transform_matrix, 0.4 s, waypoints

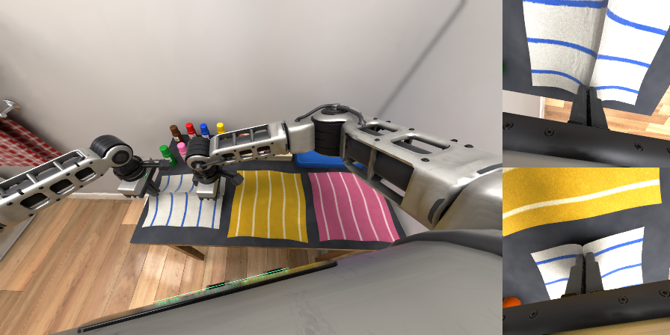R 375 48 808, 0 0 -100, -97 25 0, 2. L 425 246 809, 0 0 -100, -97 25 0, 2. Base. Head -12 55. Camera 111 -15 1313, 56 -12 -82, -21 -98 0
right matrix: -0.248 -0.969 0.000 0.375 -0.969 0.248 0.001 0.048 -0.001 0.000 -1.000 0.808; gripper: 0.002
left matrix: -0.251 -0.968 0.003 0.425 -0.968 0.251 0.000 0.246 -0.001 -0.003 -1.000 0.809; gripper: 0.002
base: 0.000 0.000 0.000
head: -0.208 0.960

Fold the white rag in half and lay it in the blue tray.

right matrix: -0.255 -0.967 -0.001 0.373 -0.967 0.255 0.000 0.047 0.000 0.001 -1.000 0.852; gripper: 0.000
left matrix: -0.252 -0.968 -0.004 0.424 -0.968 0.252 0.002 0.245 -0.001 0.004 -1.000 0.853; gripper: 0.000
head: -0.209 0.960
